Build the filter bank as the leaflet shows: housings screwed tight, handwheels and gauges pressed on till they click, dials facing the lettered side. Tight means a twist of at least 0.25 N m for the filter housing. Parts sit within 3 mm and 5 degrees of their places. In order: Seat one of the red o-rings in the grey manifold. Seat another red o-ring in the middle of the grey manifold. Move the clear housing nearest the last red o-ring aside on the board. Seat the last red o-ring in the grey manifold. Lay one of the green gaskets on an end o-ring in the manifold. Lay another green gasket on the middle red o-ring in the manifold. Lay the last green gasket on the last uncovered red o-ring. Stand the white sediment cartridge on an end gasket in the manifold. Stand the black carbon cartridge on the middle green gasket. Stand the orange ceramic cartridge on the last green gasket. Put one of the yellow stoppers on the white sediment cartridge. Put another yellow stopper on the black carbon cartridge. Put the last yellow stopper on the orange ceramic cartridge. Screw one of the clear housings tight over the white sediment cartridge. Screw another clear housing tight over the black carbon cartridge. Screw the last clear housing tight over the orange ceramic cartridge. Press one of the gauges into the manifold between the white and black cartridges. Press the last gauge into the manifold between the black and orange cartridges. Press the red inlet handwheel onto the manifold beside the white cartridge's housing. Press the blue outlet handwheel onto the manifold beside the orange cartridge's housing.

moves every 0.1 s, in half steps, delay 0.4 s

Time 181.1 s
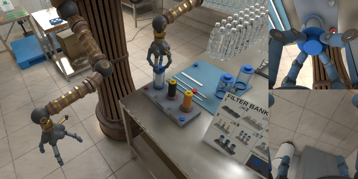C543 R380732386500600500526500404195t500390679i609500679m500609679r391500679e448655465 L533676488500600499473499404048t500534679i535500679m501467678r468500678e608584557

L498498501499408498500
L498498501500408500500e500506496
L498498504500408500500
L498498504500408500500e501506497
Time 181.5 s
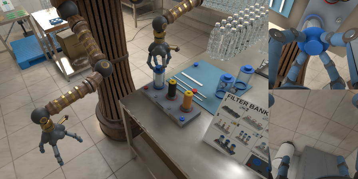C543 R380732386500600500526500404195t500390679i609500679m500609679r391500679e448655465 L533676488500600500543500410051t500535679i535500679m500465679r466500679e608583557

L498500501500408500500e501504497
L498500501500408500500
L498498501500408500500e497502495
L498498501500408500500
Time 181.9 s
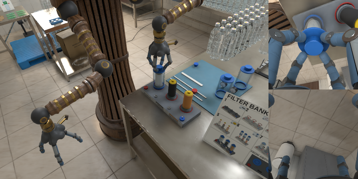C543 R380732386500600500526500404195t500390679i609500679m500609679r391500679e448655465 L533676488501600500591500459051t500535679i535500679m500465679r466500679e608584557

L498498501500408500500e502504499
L499498503500408500500
L499498503500408500500e498502497
L497500502500406500500
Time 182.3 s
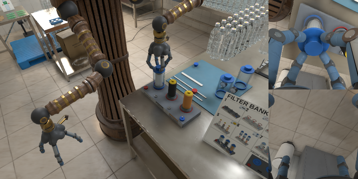C543 R380732386500600500526500404195t500390679i609500679m500609679r391500679e448655465 L533676488500600500596500529051t500535679i535500679m500465679r466500679e608584557

L498498501500410500500
L498498501500420500500e502504499
L498498501500436500500
L497500502500466500500
